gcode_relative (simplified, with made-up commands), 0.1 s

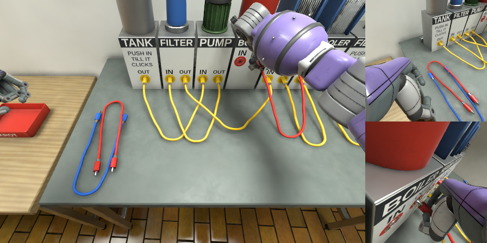R 679 -275 124, 13 -2 -99, 30 -95 6, 2, tips 18 35 105, 18 60 108, 7 45 62, -10 43 55. L 425 397 192, -26 -41 -87, -96 18 21, 16, tips 17 -25 106, 17 -69 108, 6 -43 74, -10 -40 66. Base. Head 0 52. Camera 142 0 502, 62 0 -79, 0 -100 0

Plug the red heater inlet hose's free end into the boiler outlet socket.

T1 G91 G1 X-1.2 Y-3.0 Z-4.1 A0.4 B0.5 C-0.4 S0.0
T1 M100 (thumb) 0.0 1.1 -1.1
T1 M100 (index) 0.0 -1.1 -1.1
T2 G91 G1 X0.0 Y0.0 Z0.0 A0.0 B0.0 C0.0 S16.0
